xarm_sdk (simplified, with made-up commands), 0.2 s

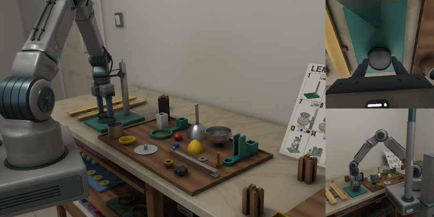R 343 443 57, 0 0 -100, 27 -96 0, 66. Camera 77 -929 486, 34 89 -30, 93 -37 -6
arm.set_servo_cartesian([343.0, 443.2, 57.4, -180.0, 0.2, 15.8])
arm.set_gripper_position(508)

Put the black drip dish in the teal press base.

arm.set_servo_cartesian([342.8, 443.4, 52.5, -179.9, 0.2, 15.7])
arm.set_gripper_position(463)
